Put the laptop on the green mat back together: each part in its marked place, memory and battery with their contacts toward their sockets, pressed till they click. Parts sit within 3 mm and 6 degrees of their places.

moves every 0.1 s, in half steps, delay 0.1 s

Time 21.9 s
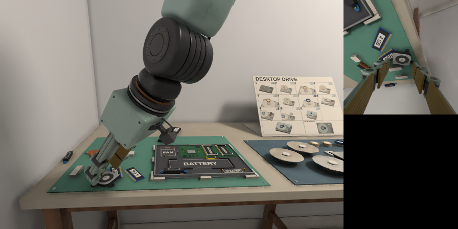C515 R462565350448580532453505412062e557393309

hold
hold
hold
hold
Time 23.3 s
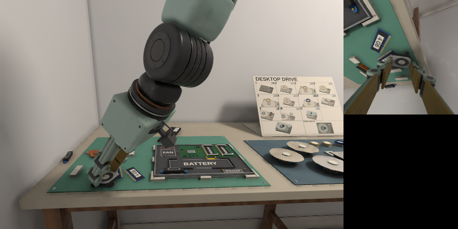C515 R462565350448579532453505412049e557392309

R509450509500496500500
R519454519500492500500
R530474529498488499500
R535490537497486501500
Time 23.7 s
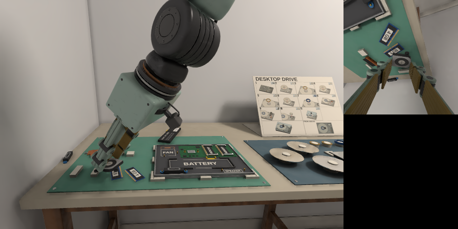C515 R466556354447579529458505409049e564385312

R538498539496486503500
R542500540498486504500
R544500541499484502500
R547500543497482501500
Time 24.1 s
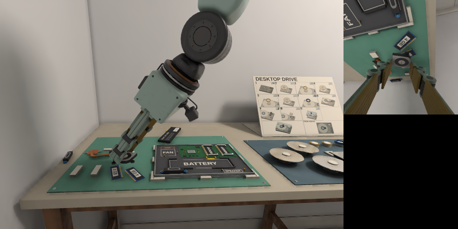C515 R474556362442578522468504405049e570383324

R551502550497480501500
R554500551497478501500
R558500553497476501500
R561500555497476501500
